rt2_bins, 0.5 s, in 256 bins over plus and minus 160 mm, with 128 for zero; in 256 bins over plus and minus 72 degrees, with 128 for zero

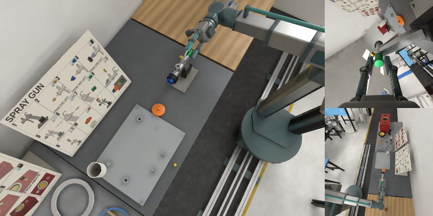R 187 -675 164, 100 -3 0, 2 62 -79, 30. Base. Camera 653 -533 856, -27 -16 -95, -51 86 0

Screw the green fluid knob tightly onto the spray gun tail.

0 128 128 128 129 128 128 255 128 128 128
